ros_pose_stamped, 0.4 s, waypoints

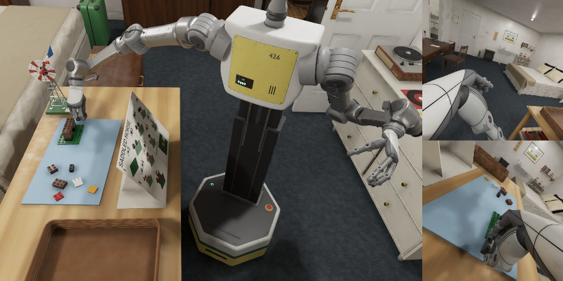R 236 -800 47, 0 -2 -100, 92 39 -1, 26, tips 15 29 134, 26 71 135, 7 71 135, -11 44 69. L 248 404 359, 50 -63 -59, -81 -59 -6, 104, tips 9 10 133, 25 -112 135, 6 -113 135, -11 -113 131. Camera 1012 178 1066, -65 -24 -72, -41 91 7
right_pose: {position: {x: 0.2355, y: -0.7999, z: 0.0468}, orientation: {x: 0.552, y: 0.834, z: -0.007, w: 0.005}}
right_gripper: {position: 0.0262}
right_thumb: {thumb_x: 0.0150, thumb_y: 0.0286, thumb_z: 0.1336}
right_index: {index_x: 0.0258, index_y: 0.0711, index_z: 0.1353}
right_middle: {middle_x: 0.0074, middle_y: 0.0709, middle_z: 0.1352}
right_ring: {ring_x: -0.0106, ring_y: 0.0436, ring_z: 0.0690}
left_pose: {position: {x: 0.2479, y: 0.4043, z: 0.3591}, orientation: {x: 0.789, y: -0.417, z: 0.415, w: 0.179}}
left_gripper: {position: 0.1037}
left_thumb: {thumb_x: 0.0088, thumb_y: 0.0099, thumb_z: 0.1331}
left_index: {index_x: 0.0249, index_y: -0.1124, index_z: 0.1349}
left_middle: {middle_x: 0.0065, middle_y: -0.1126, middle_z: 0.1353}
left_ring: {ring_x: -0.0114, ring_y: -0.1132, ring_z: 0.1313}

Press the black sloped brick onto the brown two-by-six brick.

right_pose: {position: {x: 0.2471, y: -0.7986, z: 0.1067}, orientation: {x: 0.678, y: 0.734, z: -0.018, w: 0.038}}
right_gripper: {position: 0.0105}
right_thumb: {thumb_x: 0.0180, thumb_y: 0.0626, thumb_z: 0.1207}
right_index: {index_x: 0.0228, index_y: 0.0541, index_z: 0.1293}
right_middle: {middle_x: 0.0064, middle_y: 0.0529, middle_z: 0.1272}
right_ring: {ring_x: -0.0106, ring_y: 0.0436, ring_z: 0.0650}
left_pose: {position: {x: 0.2460, y: 0.4054, z: 0.3591}, orientation: {x: 0.789, y: -0.416, z: 0.415, w: 0.179}}
